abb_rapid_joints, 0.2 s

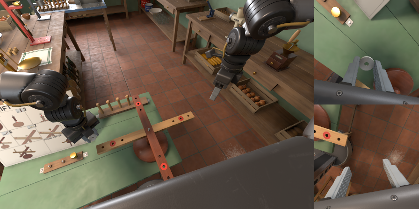R joints 131 54 -125 132 -74 17 125, 400 -357 311, 0 0 -100, 61 -79 0, 65. L joints 98 27 -112 125 -71 -4 43, 415 185 175, 0 0 -100, 59 -81 0, 29. Torso joints 815. Base. Camera 122 -21 702, 58 -17 -80, -28 -96 0
T_ROB_R: MoveAbsJ [130.9,53.7,-125.4,131.5,-73.9,16.6,125.3], vmax, fine, tool0;
T_ROB_R: g_MoveTo 65.5;
T_ROB_L: MoveAbsJ [98.2,26.7,-111.9,125.3,-71.1,-4.5,42.6], vmax, fine, tool0;
T_ROB_L: g_MoveTo 29.0;
Set_torso [814.8];
Set_base [0.0,0.0,0.0];

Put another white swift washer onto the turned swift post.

T_ROB_R: MoveAbsJ [130.8,53.8,-125.5,131.6,-73.8,16.5,125.2], vmax, fine, tool0;
T_ROB_L: MoveAbsJ [101.8,16.4,-111.2,124.6,-69.1,-0.5,52.0], vmax, fine, tool0;
T_ROB_L: g_MoveTo 23.4;
Set_torso [815.8];
